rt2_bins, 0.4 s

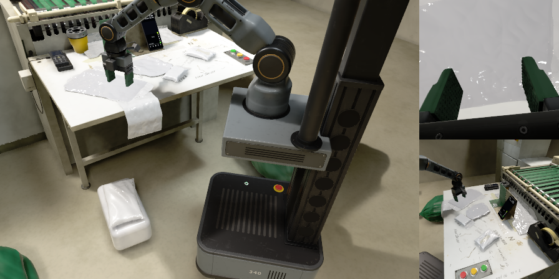R 607 -92 780, 0 1 -100, -98 22 0, 70. Camera 118 931 1376, 10 -77 -62, -99 -17 4

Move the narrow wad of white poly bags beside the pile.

0 128 132 112 128 128 128 66
